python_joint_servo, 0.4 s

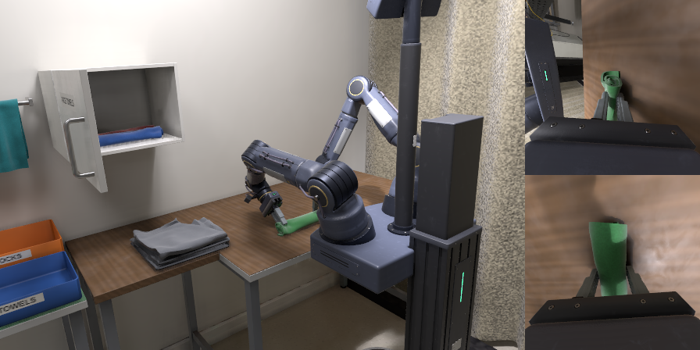R joints -15 53 -2 112 -66 22 -15, 440 -91 24, 17 0 -99, -99 -1 -17, 50. L joints 2 84 18 48 -23 103 -64, 458 87 30, -77 -2 -64, 64 1 -77, 14. Torso joints 538. Base. Camera -718 958 665, 80 -53 -28, -57 -82 -6
right.servo_j([-0.261, 0.923, -0.030, 1.962, -1.152, 0.389, -0.261])
right.gripper.move(0.050)
left.servo_j([0.029, 1.467, 0.320, 0.843, -0.397, 1.798, -1.108])
left.gripper.move(0.014)
torso.move(0.538)
base.move(0.000, 0.000, 0.000)

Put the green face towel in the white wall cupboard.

right.servo_j([-0.266, 0.920, -0.039, 1.968, -1.163, 0.374, -0.248])
right.gripper.move(0.047)
left.servo_j([0.029, 1.467, 0.320, 0.844, -0.398, 1.797, -1.108])
left.gripper.move(0.012)
